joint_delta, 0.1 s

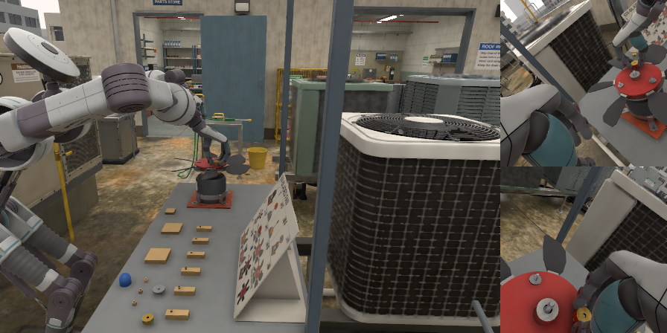R joints 144 22 -112 105 68 -62 84, 752 89 213, 0 1 -100, 99 15 0, 17, tips 21 38 153, 34 74 154, 9 76 154. L joints 148 84 -99 115 97 -68 6, 637 413 330, 1 0 -100, -89 46 0, 27, tips 21 -35 153, 34 -81 155, 9 -82 155. Torso joints 378. Base. Camera 752 -1294 637, 10 94 -31, 99 -10 2

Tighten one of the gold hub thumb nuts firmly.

R507428495459545328747485t502511497i499495498m500495498 L499500499500500501500499t500500500i500500500m500500500 B500500500
